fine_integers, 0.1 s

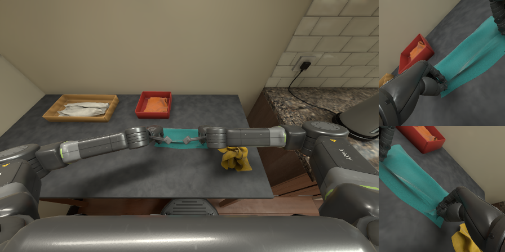R 401 -64 24, 0 0 -100, 99 14 0, 0, tips 16 42 124, 22 51 126, 4 51 126, -13 47 122, -28 49 109. L 402 152 23, 0 0 -100, -99 14 0, 0, tips 16 -41 125, 22 -53 126, 3 -46 125, -13 -47 122, -28 -49 109. Base. Head 0 53. Camera 68 1 593, 60 0 -80, 0 -100 0
40121,-6404,2425,20626,23697,-13,0,1573,4229,12430,2192,5102,12584,374,5105,12566,-1279,4733,12186,-2795,4946,10919,40176,15160,2297,20576,-23685,31,0,1625,-4133,12473,2195,-5274,12621,251,-4642,12464,-1261,-4724,12197,-2754,-4906,10950,0,0,0,5,9182

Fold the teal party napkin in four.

40132,-6409,2431,20633,23687,-9,515,1519,3381,12279,2089,6218,12537,380,6515,12561,-1279,6226,12234,-2855,6537,11028,40181,15176,2298,20578,-23685,29,457,1578,-3394,12319,2095,-6138,12572,311,-6366,12613,-1262,-6268,12195,-2913,-6703,11009,6,-1,-1,5,9173
